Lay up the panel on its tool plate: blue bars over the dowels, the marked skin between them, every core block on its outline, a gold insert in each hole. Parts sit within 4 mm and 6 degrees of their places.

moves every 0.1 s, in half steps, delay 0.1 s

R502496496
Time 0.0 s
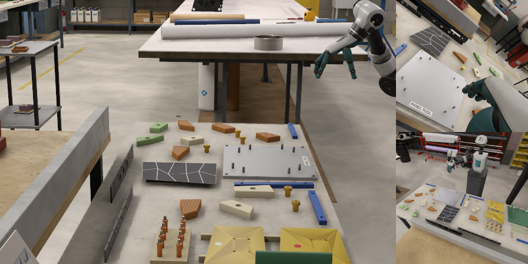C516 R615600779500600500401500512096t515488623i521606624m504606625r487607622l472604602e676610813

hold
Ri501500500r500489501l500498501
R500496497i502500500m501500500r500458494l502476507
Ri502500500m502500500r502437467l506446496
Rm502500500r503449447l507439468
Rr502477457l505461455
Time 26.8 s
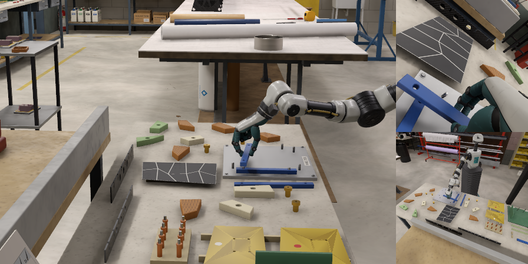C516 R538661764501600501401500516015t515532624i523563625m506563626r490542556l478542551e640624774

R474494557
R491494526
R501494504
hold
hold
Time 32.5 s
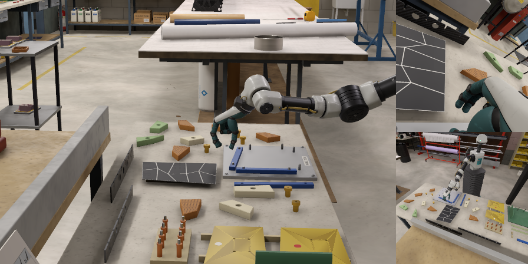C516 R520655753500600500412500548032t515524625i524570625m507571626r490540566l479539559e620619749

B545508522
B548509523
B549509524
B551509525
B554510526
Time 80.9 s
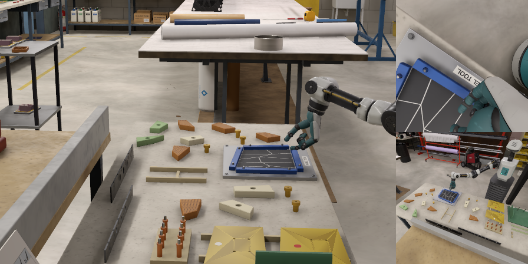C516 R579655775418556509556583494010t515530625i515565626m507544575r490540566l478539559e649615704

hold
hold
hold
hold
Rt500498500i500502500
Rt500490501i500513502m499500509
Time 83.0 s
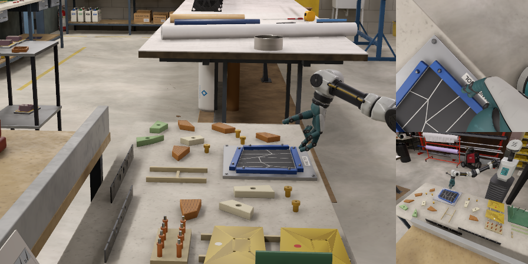C516 R584652779418556495554581523088t515496624i523599626m506600625r490540566l478539559e655615707

R539492524535444495500i500490500m500489500
R542492525534444493500t500507500i500498500m500497500
R544494525535444490500t500502500i500497500m500497500
R546494524535446488500t500506500i500498500m500498500
R547494521535446488500t501511500i500493500m500494500r500500497l501501498
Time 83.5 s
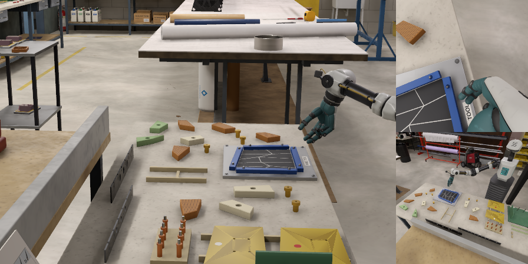C516 R594652785429566475536564568065t515509624i523588625m506589625r490540566l478539559e664615710

R548492523537446486500t500498500i500499500m500498500r500500501l501500500
R550492523536446485500r500500501
R550492523536448482500
R549492524535448480500
R552492525535448480500
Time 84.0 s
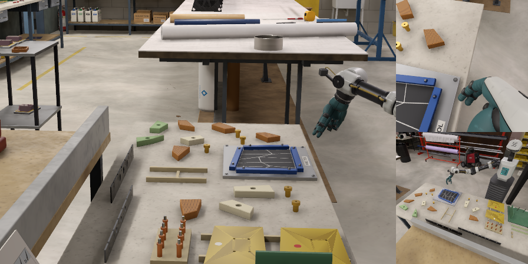C516 R607651791453583470505536593064t515508624i523586625m506587625r490540566l479539559e672614713

R553492526534448479500
R553494526536450478500
R554494528537450476500
R554498528536450475500
R552506529535450473500
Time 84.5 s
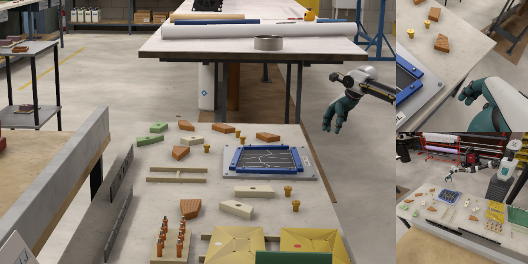C516 R621651800482597484467510594064t515507624i523586625m506587625r490540566l479539559e680612715

R544524525530458477500
R533546516522470482500
R520548508512484489500
R507530500
hold
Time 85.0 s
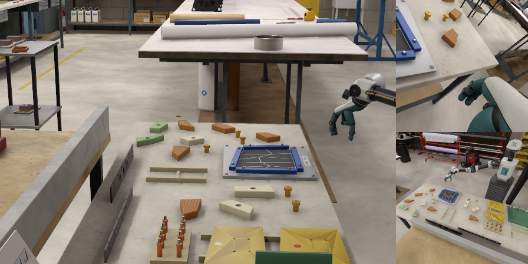C516 R630660806500600499444501583064t515507624i523586625m506587625r490540566l479539559e681614714

hold
hold
hold
B500497503
B500492510
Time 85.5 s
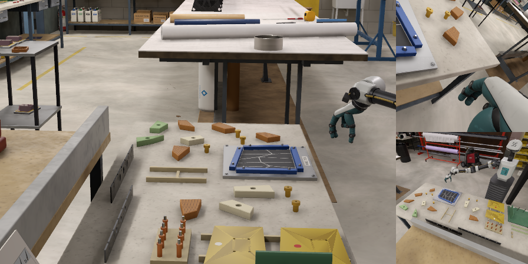C516 R630661806500600500444500583064t515507624i523586625m506587625r490540566l479539559e681614714

R502496496 B501485518
B502478526
B503472534
B503466541
B503461547
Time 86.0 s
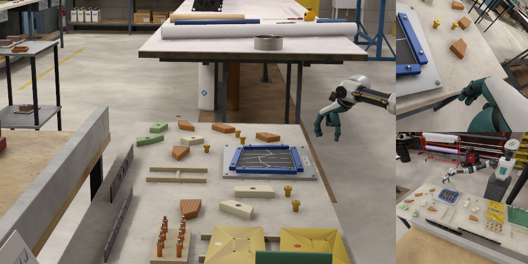C516 R612661811500600500436500577064t515507624i523586625m506587625r490540566l479539559e671614725

B504456553
B505453558
B506449562
B506447565
B506446567
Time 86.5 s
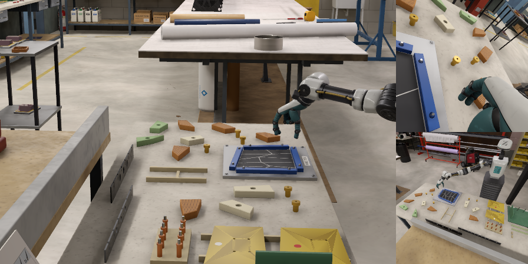C516 R572661816500600500421500562064t515507624i523586625m506587625r490540566l479539559e648614744

B506445567
B506444568
B506445566
B506448564
B505450561
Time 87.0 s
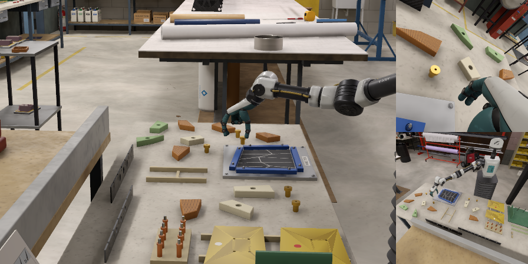C516 R526661812500600500409501542064t515507624i523586625m506587625r490540566l479539559e618614760

B505454557
B504457553
B504462547
B503467540
B502472533
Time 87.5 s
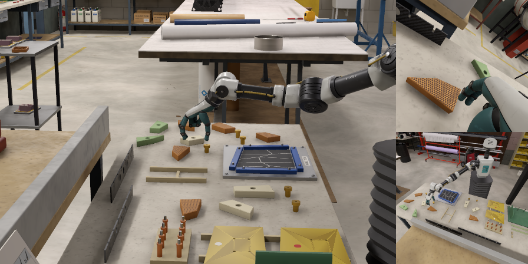C516 R493661801501600500403501525064t515507624i523586625m506587625r490540566l479539559e593614767

B501478526
B501485519
B501492510
hold
hold
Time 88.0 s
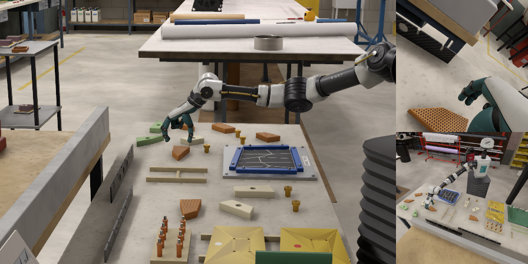C516 R483661797501600500402501519064t515507624i523586625m506587625r490540566l479539559e584614769

hold
hold
hold
R506518498
R508538497
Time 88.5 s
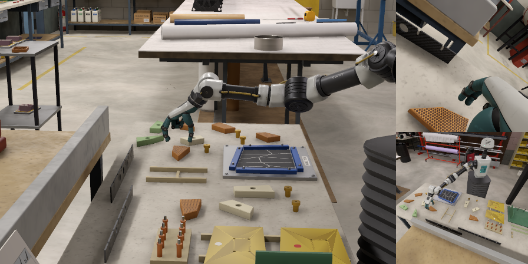C516 R483662797500600500402500519064t515507624i523586625m506587625r490540566l479539559e584614768

R508548494
R505536497
R503520498
hold
hold
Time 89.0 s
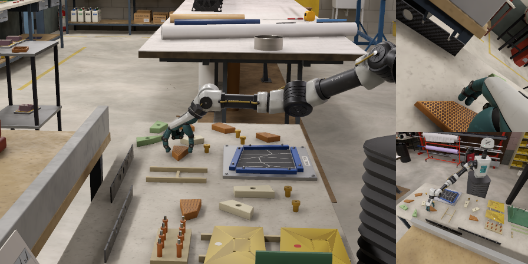C516 R483671797500600500402501519064t515507624i523586625m506587625r490540566l479539559e583617765

Rt500505500i500495500m500495500
R506496498
Rt500505500i500495500m500495500
Rt500504500i500495500m500495500
Rt500504500i500495500m500495500
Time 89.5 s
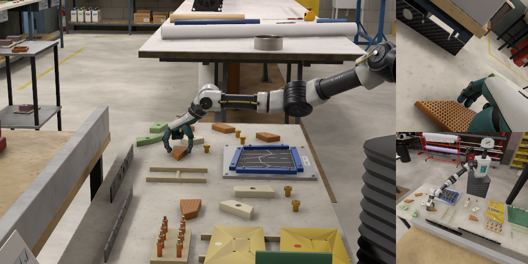C516 R483671797500600500402500519053t515513624i523580625m506581625r490540566l479539559e583617765

Rt500504500i500495500m500495500
Rt500504500i500495500m500495500
Rt500499500i500495500m500501500
Ri500495500
Rt500502500i500501500m500499500r500500499
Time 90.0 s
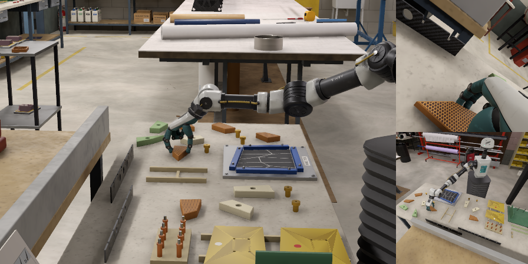C516 R483671796500600500402500519048t515513625i523574626m506578625r490540566l479539559e583617765

Ri500501500l500500499
hold
Rr500500499
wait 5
R505494497
hold
hold
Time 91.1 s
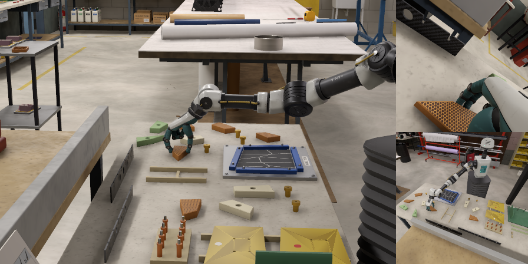C516 R483671796501600500402501519047t515514625i523575626m506577626r490540565l479539559e583617765

hold
R506478498
R509460499501504502500
R519442496501518502500
R534438489500534500500
R543448485500548500500
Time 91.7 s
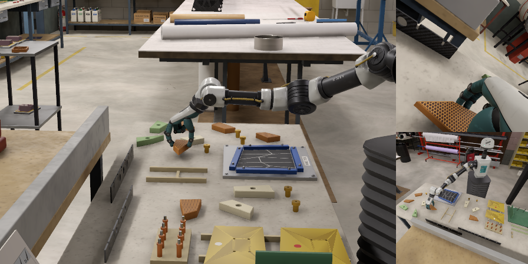C516 R486662795500600500405500530047t515514625i523575626m506577626r490540565l479539559e590616773

R548466481500556500500
R549484483498560501500
R549492483498560501500
R549496483500560500500
R548496481499560498500
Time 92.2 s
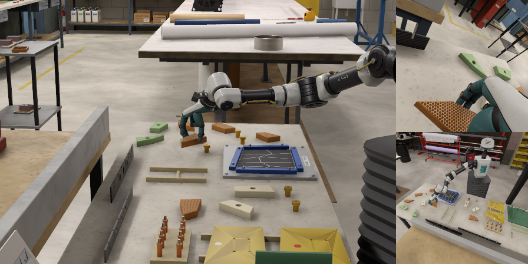C516 R498658791499600501430499572047t515514625i523575626m506577626r490540565l479539559e597615780

R548496481499560498500
R546496482499558498500
R543496485500550500500
R535496488500540500500
R521498492499524498500
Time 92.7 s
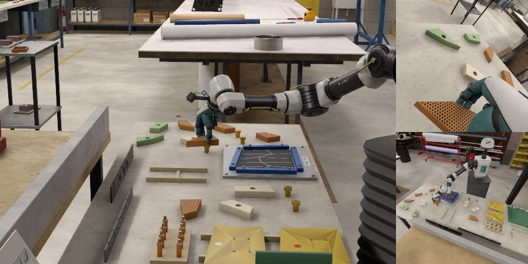C516 R508658787499600501468499595047t515514625i523575626m506577626r490540565l479539559e597621775

hold
hold
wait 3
R503496500
R501496502
hold
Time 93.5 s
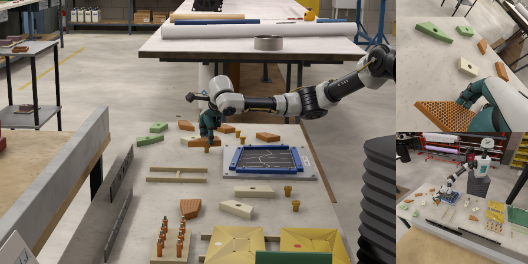C516 R508658787500600500473500596047t515514625i523575626m506577626r490540565l479539559e596622774

hold
hold
B499503498
B495512491
B491524480
B486537470
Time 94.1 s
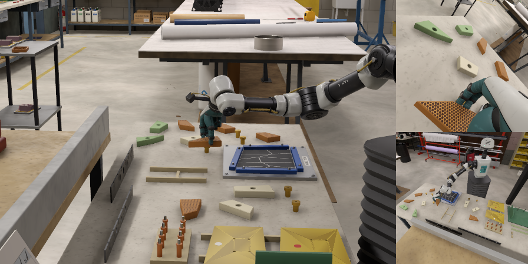C516 R510659788501600500473501596047t515514625i523575626m506577626r490540565l479539559e598622773

B483547462
R508492494501500502500 B480554458
B480557455
B480557455
B482552458
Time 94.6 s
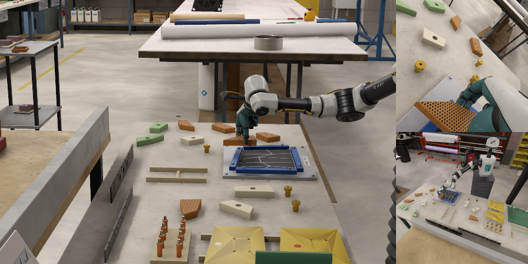C516 R548658790500600500488500599047t515514625i523575626m506577626r490540565l479539559e636622761

B483545464
B487534472
B491522482
hold
hold
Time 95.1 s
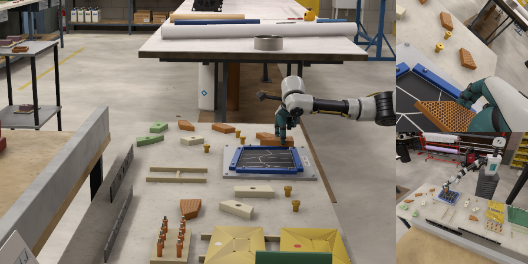C516 R574658788500600500498500600047t515514625i523575626m506577626r490540565l479539559e655622752

hold
hold
hold
hold
hold
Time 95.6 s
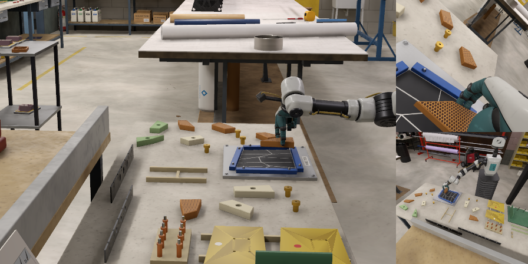C516 R573658788500600500498500600047t515514625i523575626m506577626r490540565l479539559e654622753

hold
hold
hold
R502498496
R498510490
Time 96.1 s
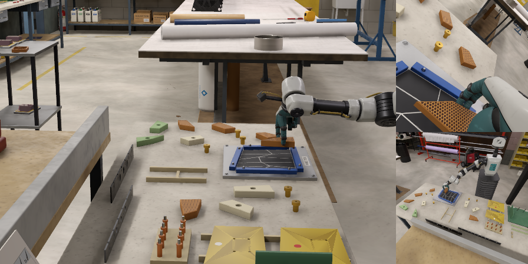C516 R573658788500600500498500600047t515514625i523575626m506577626r490540565l479539559e654623753

R492522486500498500500
R494528487
R498524494
R502522496
R503520498
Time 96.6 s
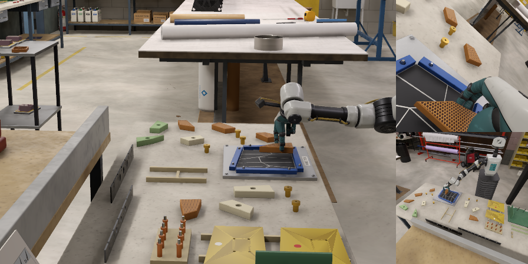C516 R572664786500600500497500600047t515514625i523575626m506577626r490540565l479539559e653628748

R503512498t500501500m500499500
Rt500499500i500501500m500501500
R502498499t500496500i500504500m500504500
R502496499t500494500i500506500m500506500
Rt500496500i500508500m500506500r500500501
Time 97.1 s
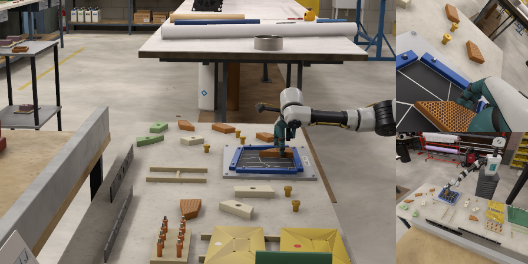C516 R572667786500600500497500600051t515512625i523577626m506580626r490540565l479539559e653629747

Rm500503500l500500501
hold
hold
Rt500501500
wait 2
R501476502500498500500
R496458508500494500500
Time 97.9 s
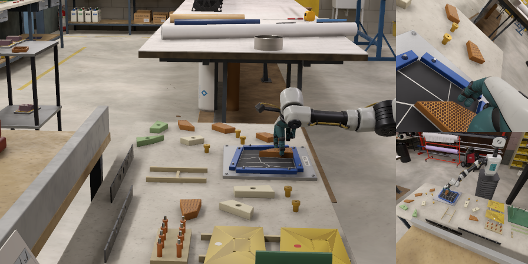C516 R572667786500600500497500600059t515510625i523584626m506584626r490540566l479539559e653628748

R477458530500478500500
R457476554500460500500t500497500i500503500m500503500
R445488571500450500500
R442494570501448502500t500497500
R451496559501454502500
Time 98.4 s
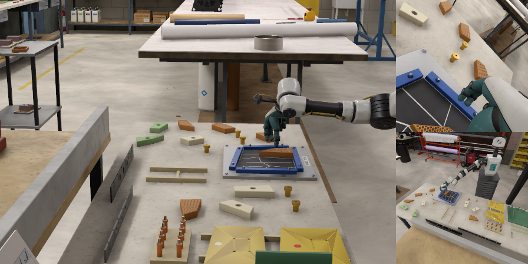C516 R563661798501600500470501596064t515508625i523587626m506586626r490540566l479539559e646622749

R462496546501464502500
R480496527501480502500
R494496509501492502500
hold
R503494498
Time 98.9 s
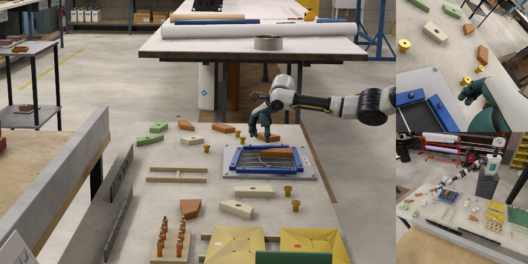C516 R556661806501600500451501587065t515507625i523587626m506587626r490540566l479539559e640619746

R503494498501500502500
hold
hold
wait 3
R505496497
hold
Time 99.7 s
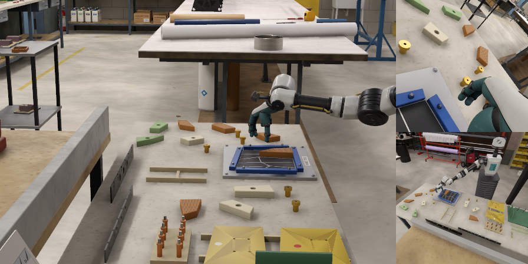C516 R556661806500600500451500587065t515507625i523587626m506587626r490540566l479539559e641619747

hold
hold
hold
B499498501
B498496502
B497494503
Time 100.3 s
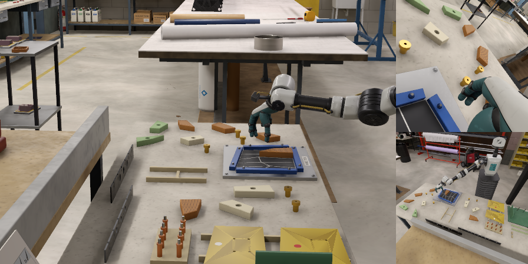C516 R556661806500600500450500587065t515507625i523587626m506587626r490540566l479539559e641619747

B496492504
B494490506
B493488507
B492487508
B492484509
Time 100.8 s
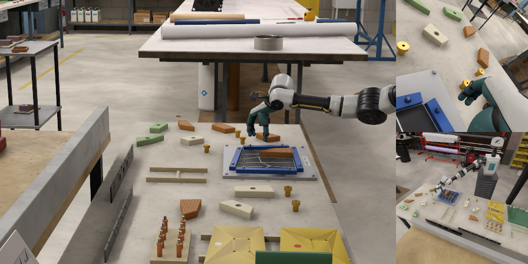C516 R554661809500600500449500586065t515507625i523587626m506587626r490540566l479539559e640619752

B491482510
B489480511
B488479511
B487477512
B487475514
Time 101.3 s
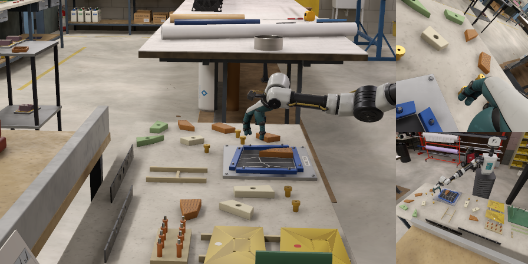C516 R551661814500600500446500584065t515507625i523587626m506587626r490540566l479539559e640619758

B486473515
B485472516
B484470516
B483469517
B483467518
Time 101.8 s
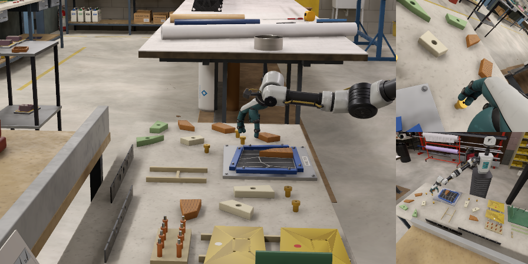C516 R546661822500600500441500581065t515507625i523587626m506587626r490540566l479539559e637619773

B482465519
B481464520
B480463521
R504494499 B480462521
B479461521
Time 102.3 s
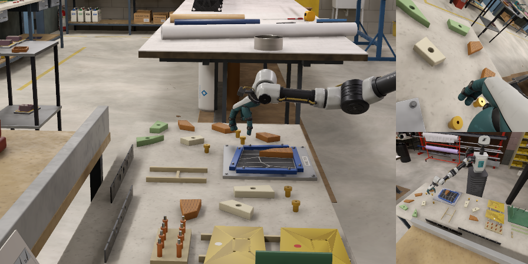C516 R539661830500600500435500576065t515507625i523587626m506587626r490540566l479539559e633619788

B479460522
B478458523
B478457523
B478457524
B478457524
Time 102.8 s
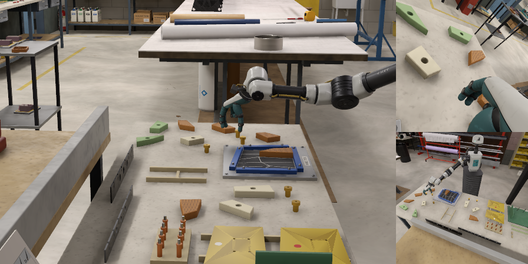C516 R530661840500600500429500571065t515507625i523587626m506587626r490540566l479539559e628619805

B477457524
B476456524
B476455525
B477455525
B477454525
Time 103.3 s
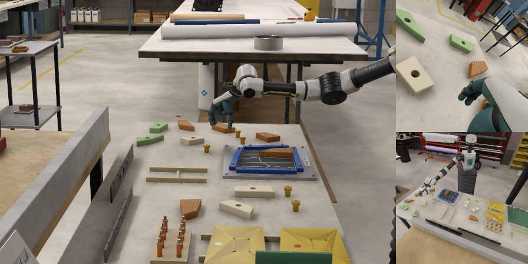C516 R520661849500600500423500564065t515507625i523587626m506587626r490540566l479539559e620619823

B476454525
B476454525
B476455525
B476455525
R504496499 B476455525
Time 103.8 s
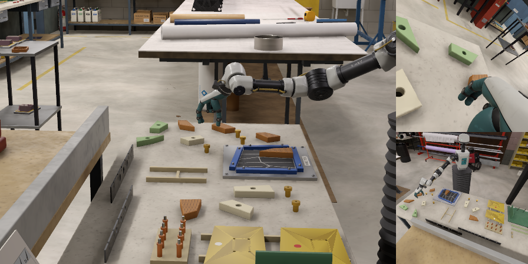C516 R509661857500600500418500557065t515507625i523587626m506587626r490540566l479539559e611619841

B477455524
B477455525
B477456524
B477457524
B478458523
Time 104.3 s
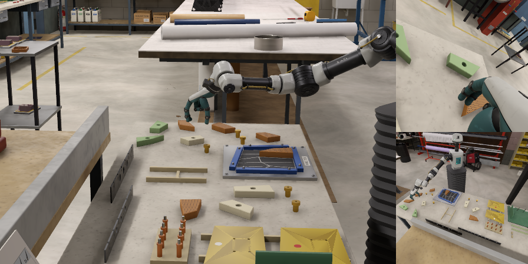C516 R497661865500600500413500550065t515507625i523587626m506587626r490540566l479539559e601619857

B479459523
B479459522
B479460522
B479461521
B480462521
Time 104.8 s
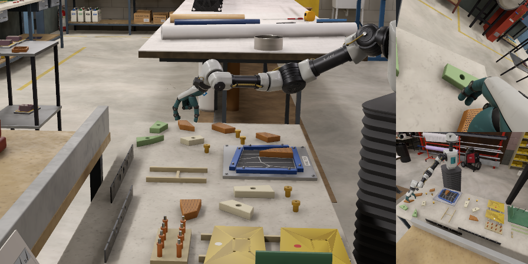C516 R486661870500600500410500543065t515507625i523587626m506587626r490540566l479539559e590619871

B481464520
B482465520
B482466519
B483468517
B484470516
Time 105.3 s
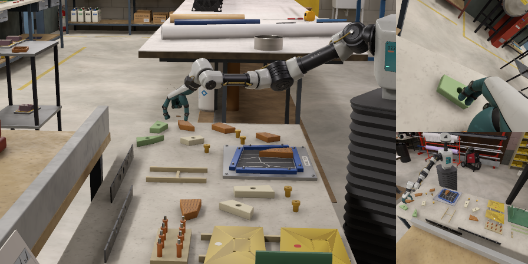C516 R477661874500600500407500536065t515507625i523587626m506587626r490540566l479539559e580619882

B485472516
B485473516
B486474514
B487476513
B488478512
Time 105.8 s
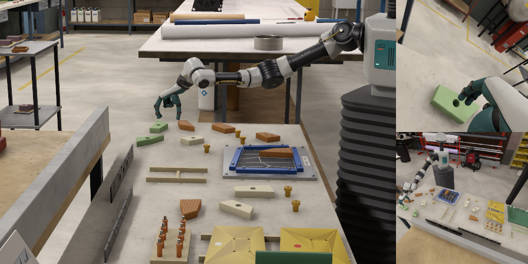C516 R469661878500600500405500532065t515507625i523587626m506587626r490540566l479539559e572619890

B489480512
B490481510
B491484509
B492486508
B494488507
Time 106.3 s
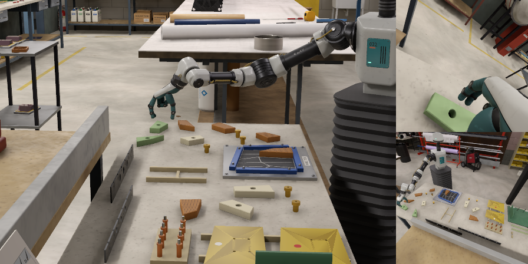C516 R464661879500600500404500528065t515507625i523587626m506587626r490540566l479539559e566619895

B495489505
B495491504
B496494504
B498496503
hold
